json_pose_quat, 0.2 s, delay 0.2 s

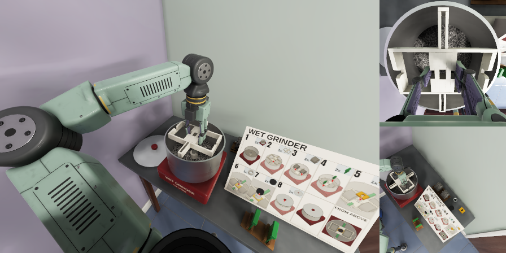R 613 -18 243, 0 0 -100, -50 -87 0, 49. Base. Camera 242 1 580, 78 0 -62, 1 -100 0
{"arm": {"position": [0.613, -0.018, 0.243], "rotation": [0.001, 0.966, -0.258, 0.001], "gripper": 0.049}, "base": [0.000, 0.000, 0.000]}

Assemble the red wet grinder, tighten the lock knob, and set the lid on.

{"arm": {"position": [0.613, -0.018, 0.233], "gripper": 0.040}}
